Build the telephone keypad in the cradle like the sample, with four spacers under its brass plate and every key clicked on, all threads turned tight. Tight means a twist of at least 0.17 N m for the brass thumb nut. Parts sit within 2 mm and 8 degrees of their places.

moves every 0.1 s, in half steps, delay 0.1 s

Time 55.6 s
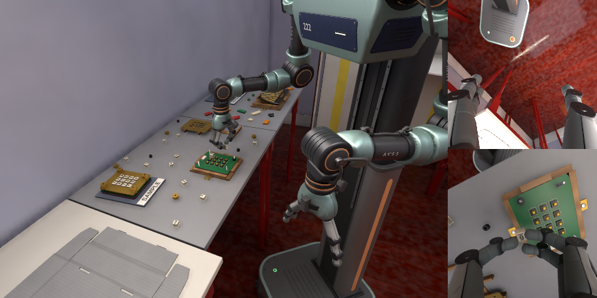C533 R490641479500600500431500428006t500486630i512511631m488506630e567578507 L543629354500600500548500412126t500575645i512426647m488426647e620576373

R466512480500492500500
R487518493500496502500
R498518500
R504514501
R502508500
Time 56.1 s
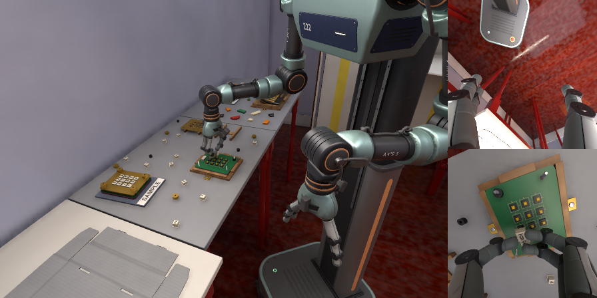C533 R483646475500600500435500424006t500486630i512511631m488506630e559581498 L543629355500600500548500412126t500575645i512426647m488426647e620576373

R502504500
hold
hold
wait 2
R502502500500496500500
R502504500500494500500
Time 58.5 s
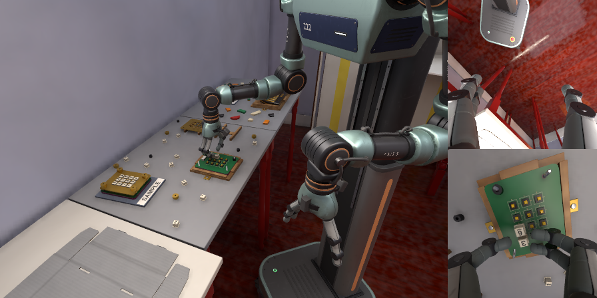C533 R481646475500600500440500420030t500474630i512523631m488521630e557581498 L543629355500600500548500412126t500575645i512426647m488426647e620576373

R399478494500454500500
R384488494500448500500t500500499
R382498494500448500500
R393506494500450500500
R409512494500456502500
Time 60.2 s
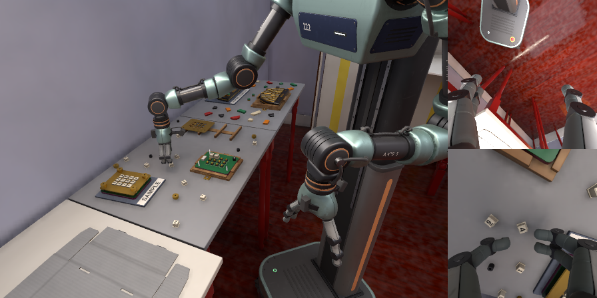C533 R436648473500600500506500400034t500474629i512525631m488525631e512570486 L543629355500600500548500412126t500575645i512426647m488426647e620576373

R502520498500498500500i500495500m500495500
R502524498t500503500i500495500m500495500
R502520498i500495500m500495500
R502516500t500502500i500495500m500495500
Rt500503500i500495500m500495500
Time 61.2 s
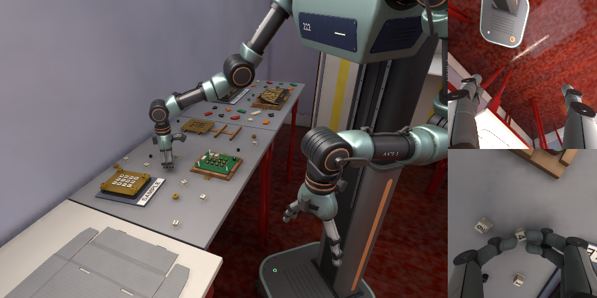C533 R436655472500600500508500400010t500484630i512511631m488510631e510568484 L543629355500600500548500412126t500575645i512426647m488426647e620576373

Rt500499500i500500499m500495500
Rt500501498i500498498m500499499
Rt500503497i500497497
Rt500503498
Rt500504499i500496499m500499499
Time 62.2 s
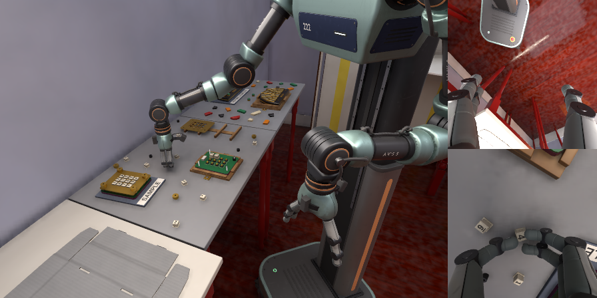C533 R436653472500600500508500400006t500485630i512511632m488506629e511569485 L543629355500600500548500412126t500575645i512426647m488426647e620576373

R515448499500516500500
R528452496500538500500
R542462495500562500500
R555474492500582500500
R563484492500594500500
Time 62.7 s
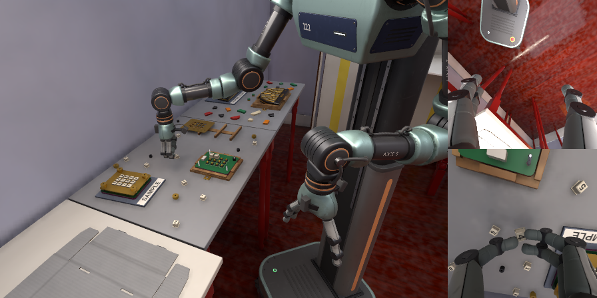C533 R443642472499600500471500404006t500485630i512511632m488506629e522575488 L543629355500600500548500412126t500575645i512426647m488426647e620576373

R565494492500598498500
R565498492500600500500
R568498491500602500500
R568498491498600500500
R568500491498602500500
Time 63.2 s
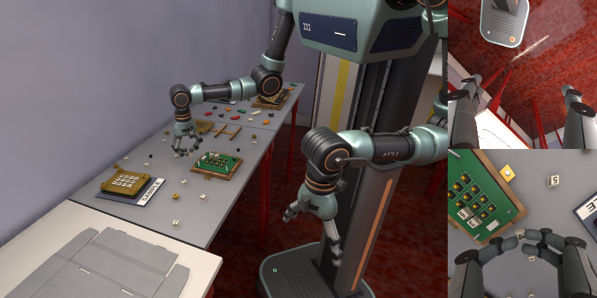C533 R459641469500600500410500457006t500485630i512511632m488506629e536580490 L543629355500600500548500412126t500575645i512426647m488426647e620576373

R567500493500602500500
R563500494500596500500
R557502492500588500500
R546508494500568498500
R530514496498544498500
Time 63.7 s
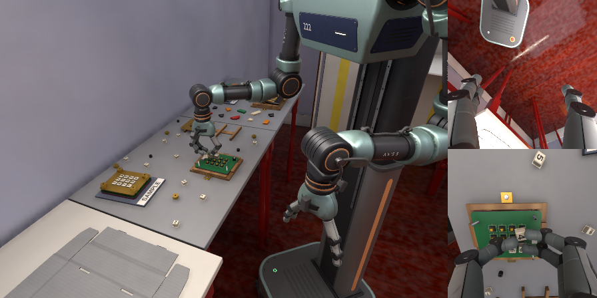C533 R478642467500600500414500552006t500485630i512511632m488506629e555582489 L543629355500600500548500412126t500575645i512426647m488426647e620576373

R516520500500524500500
R504520501
R502514500
R500508500
Ri500494496
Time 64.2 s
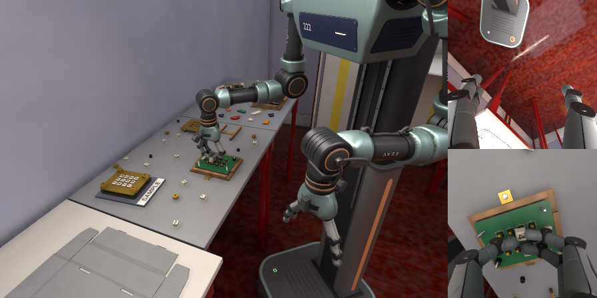C533 R480646466500600500423500564006t500485630i512511632m488506629e557582488 L543629355500600500548500412126t500575645i512426647m488426647e620576373

hold
hold
hold
hold
R502500500500494500500
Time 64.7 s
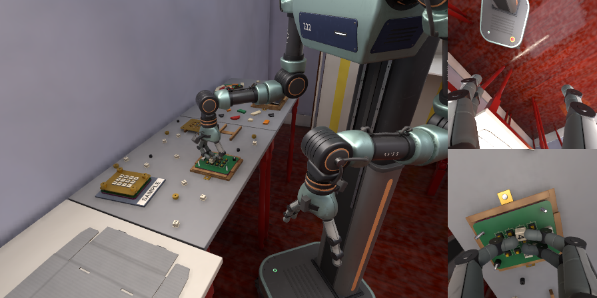C533 R480647466500600500423500564006t500485630i512511631m488506629e556582488 L543629355500600500548500412126t500575645i512426647m488426647e620576373

R502500500500486500500
R502502500500486500500
R502504500500490500500
R502504500500494500500
R502504500
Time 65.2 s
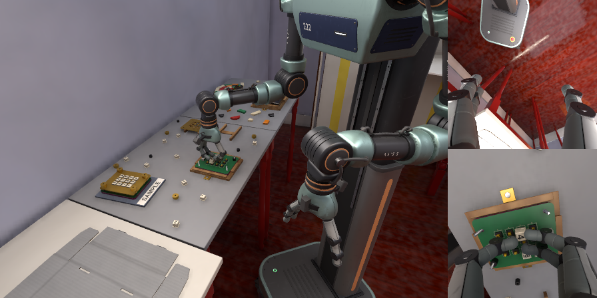C533 R480647467500600500418500557006t500485630i512511631m488506629e556582488 L543629355500600500548500412126t500575645i512426647m488426647e620576373

hold
R502502500
hold
hold
hold
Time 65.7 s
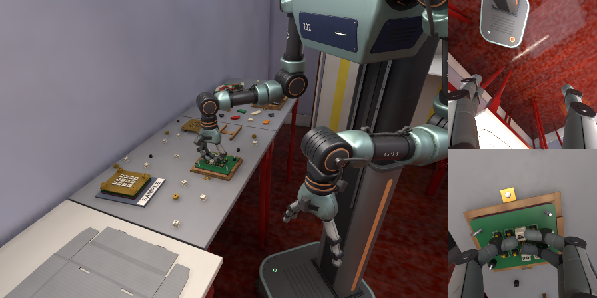C533 R480648467500600500417500556006t500485630i512510631m488506629e556582488 L543629355500600500548500412126t500575645i512426647m488426647e620576373

R502498500500498500500t500502499i500497499
Rt500500499i500499500
Rt500498500i500502500m500502500
R500498500500502500500t500497500i500503500m500503500
Rt500495500i500505500m500506500
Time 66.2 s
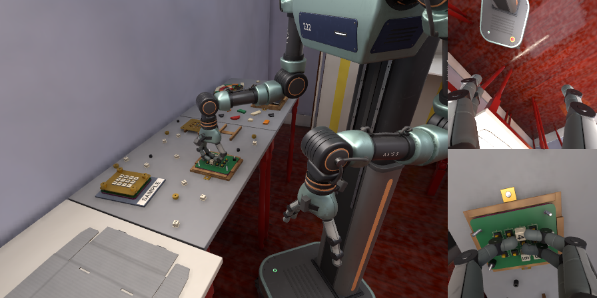C533 R480648467500600500416500555008t500484630i512511631m488506629e556582488 L543629355500600500548500412126t500575645i512426647m488426647e620576373

R502496500t500489500i500512500m500516501
R497486503500502500500t500491499i500512499m500516501
R488478510500504500500m500513501
R465472521500512502500
R441468536500522502500t500500501
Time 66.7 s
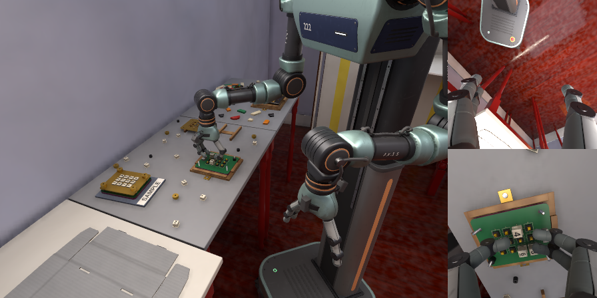C533 R476644469500600500420500559033t500473629i512524630m488524631e553582491 L543629354500600500548500412126t500575645i512426647m488426647e620576373

R419476549500530500500t500500501
R403488558500534498500t500501500m500501500
R403498556498534500500
R410506552500534502500
R424514544500530502500
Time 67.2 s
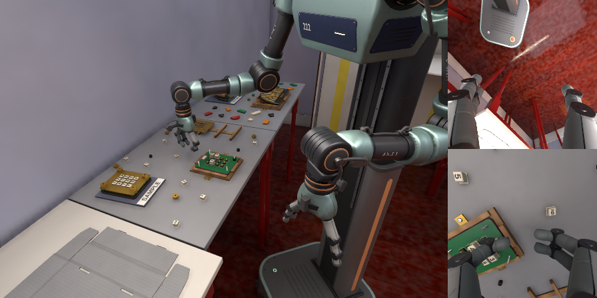C533 R452642483500600500441500581034t500474629i512525630m488525631e529576499 L543629355500600500548500412126t500575645i512426647m488426647e620576373

R443520534500522500500
R464520523502514500500
R481518512502508502500
R495514503
R502508500
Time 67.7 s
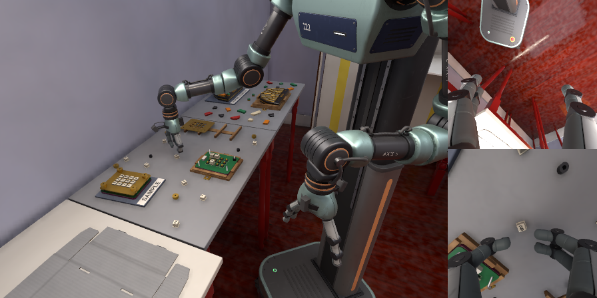C533 R442648488500600500452500588034t500474629i512525630m488525631e519572498 L543629355500600500548500412126t500575645i512426647m488426647e620576373

hold
hold
hold
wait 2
R502504498t500505500i500495500m500495500
R502512498
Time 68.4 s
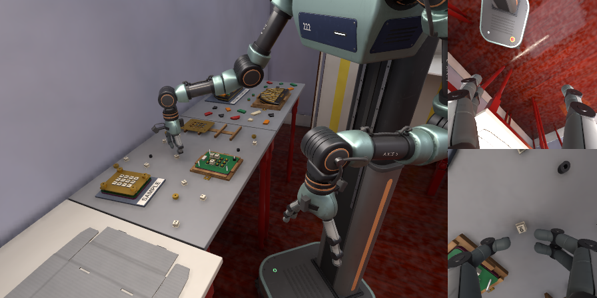C533 R442649488500600500452500588034t500474629i512525630m488525631e519572498 L543629355500600500548500412126t500575645i512426647m488426647e620576373

R500520498500498500500m500495500
R500526498t500503500i500495500m500495500
R500520498i500495500m500495500
R502514500t500502500i500495500m500495500
Rt500503500i500495500m500495500
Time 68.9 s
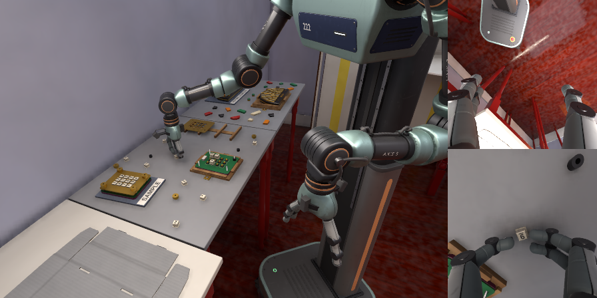C533 R442655488500600500451500587020t500480630i512517630m488517631e517572496 L543629355500600500548500412126t500575645i512426647m488426647e620576373

Rt500504500i500495500m500495500
Rt500504500i500495500m500495500
Rt500504500i500495500m500495500
Rt500504500i500495500m500495500
Rt500504500i500495500m500495500
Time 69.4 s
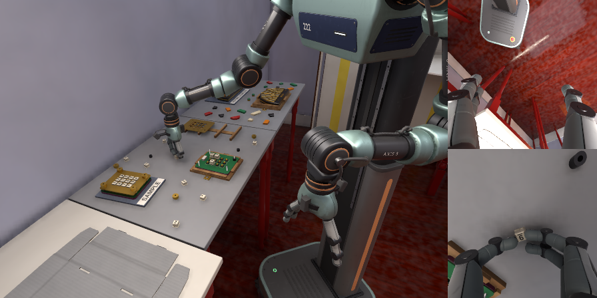C533 R442655488500600500451500587009t500484630i512511631m488511631e517572496 L543629355500600500548500412126t500575645i512426647m488426647e620576373

Rt500499500i500500499m500495500
Rt500501499i500498499m500500499
Rt500503498i500497498m500500499
Rt500504498
Rm500499500
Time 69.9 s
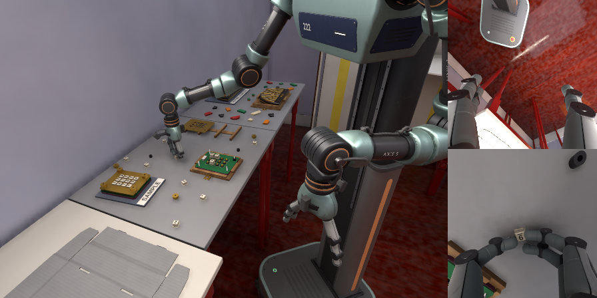C533 R442655488500600500451500587007t500485630i512511631m488507630e517572496 L543629355500600500548500412126t500575645i512426647m488426647e620576373

Ri500496499
hold
hold
R502488500
R502476498500498500500
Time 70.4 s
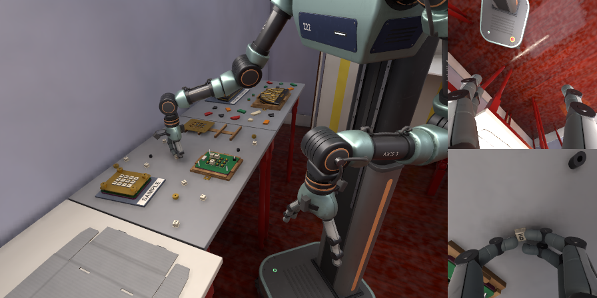C533 R442655488500600500451500587006t500485630i512511632m488506630e517572496 L543629355500600500548500412126t500575645i512426647m488426647e620576373

R506458499500494500500
R515448497500484500500
R533450491500462500500
R551460483500438500500
R567474476500418500500
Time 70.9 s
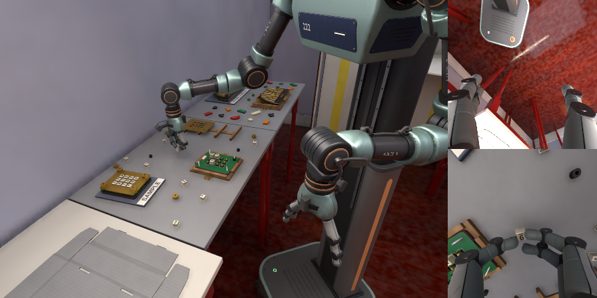C533 R447644487500600500433500575006t500485630i512511632m488506630e523574500 L543629355500600500548500412126t500575645i512426647m488426647e620576373

R578486472500406500500
R582494473500402498500
R582498473500402498500
R582498471498400500500
R582500471500398500500i500495497
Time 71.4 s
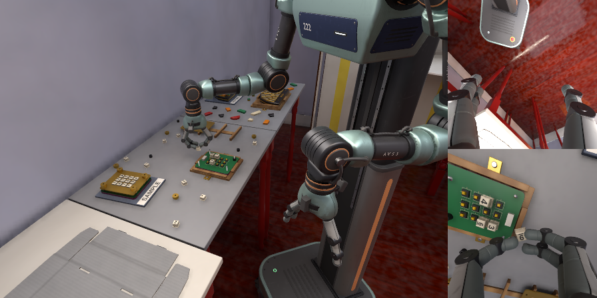C533 R468641479500600500400500495006t500485630i512511632m488506630e542580501 L543629355500600500548500412126t500575645i512426647m488426647e620576373

R579500475500402498500
R573502477500412498500
R555508482500434500500
R538514488500456500500
R518520494500476500500
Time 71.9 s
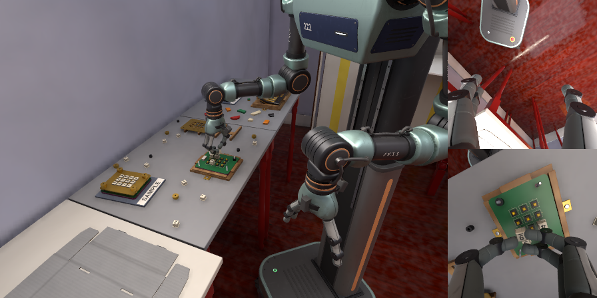C533 R487643473500600500435500424006t500485630i512511632m488506630e563581497 L543629354500600500548500412126t500575645i512426647m488426647e620576373

R506520499
R500514502
R500508500
R500504500
hold
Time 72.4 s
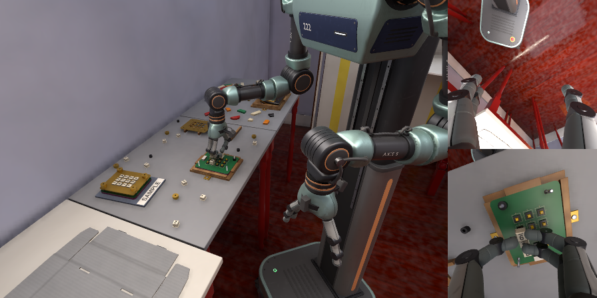C533 R488647473500600500438500422006t500485630i512511632m488506630e563581496 L543629355500600500548500412126t500575645i512426647m488426647e620576373

R502498500
hold
hold
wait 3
R502502500500494500500
R504504501500488500500
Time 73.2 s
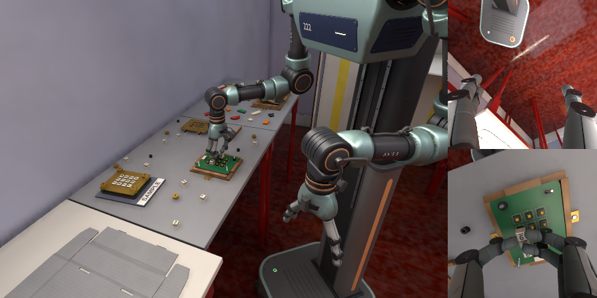C533 R488647473500600500438500422006t500485630i512511632m488506630e564581496 L543629355500600500548500412126t500575645i512426647m488426647e620576373

R504506501500490500500
R502506500
hold
R502502500
hold
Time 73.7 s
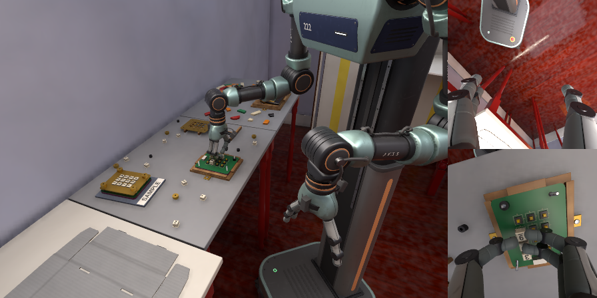C533 R488648473500600500443500418006t500485630i512511631m488506630e564581496 L543629354500600500548500412126t500575645i512426647m488426647e620576373

hold
hold
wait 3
Rt500501499i500497498
R502500500500498500500t500500499i500499500
Rt500498500i500502500m500502500
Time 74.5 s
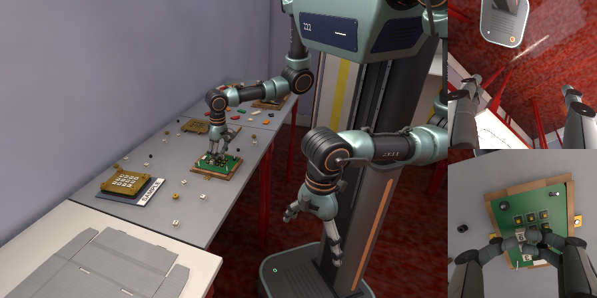C533 R488648473500600500442500418006t500485630i512511631m488506630e564581496 L543629354500600500548500412126t500575645i512426647m488426647e620576373

R502500500500502500500t500497500i500503500m500503500
Rt500495500i500505500m500505500
R500496500t500492500i500509500m500513501
R503490503500502500500t500489501i500512500m500516501
R508480508500510500500t500493501m500516501
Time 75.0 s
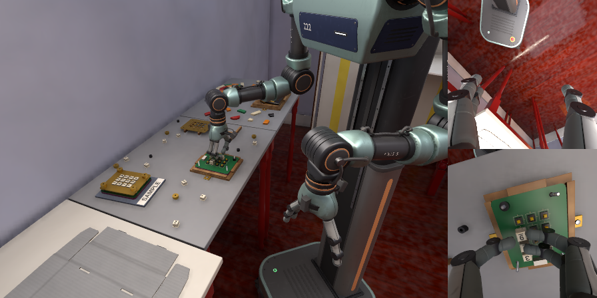C533 R488648473500600500442500418016t500480630i512515631m488511629e564581496 L543629355500600500548500412126t500575645i512426647m488426647e620576373

R524472522500528500500i500506499m500509500
R542468540500546500500m500504500
R563476559500566500500t500500499m500501500
R574486570500580500500t500501499
R578492573498584500500
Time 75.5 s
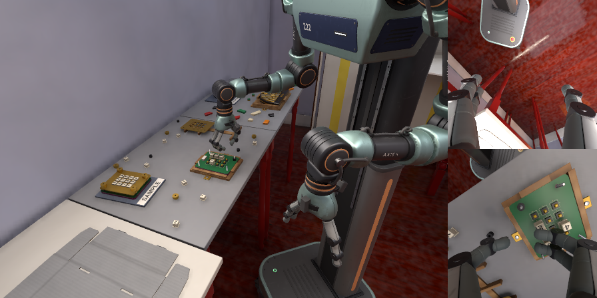C533 R497642481500600501418500443035t500473631i512525630m488525630e571577508 L543629354500600500548500412126t500575645i512426647m488426647e620576373

R578496573498586500500
R574502570500584500500
R575510568500584500500
R565516558500574500500
R551520546500560500500
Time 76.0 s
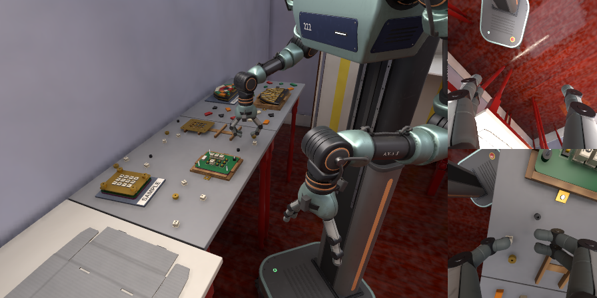C533 R520643503500600500403500525034t500474630i512525630m488525630e582551543 L543629355500600500548500412126t500575645i512426647m488426647e620576373

R534522532500542500500
R519520517500522500500
R509516506500510500500
R502510500
hold
